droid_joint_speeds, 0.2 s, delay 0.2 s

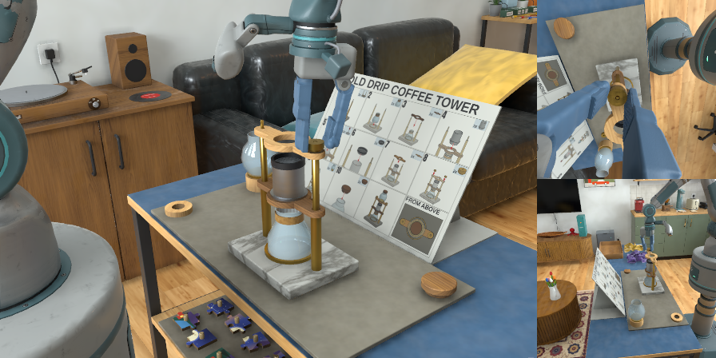R joints -3 21 112 2 52 -66, 492 29 259, -8 3 -100, -92 38 9, 26. Torso joints 202. Base. Camera 44 -644 542, 45 80 -39, 86 -50 -4

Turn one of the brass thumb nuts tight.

[0.01, -0.03, 0.05, 0.09, -0.19, 2.17, 0.77, 0.000, 0.000, 0.000, 0.00]
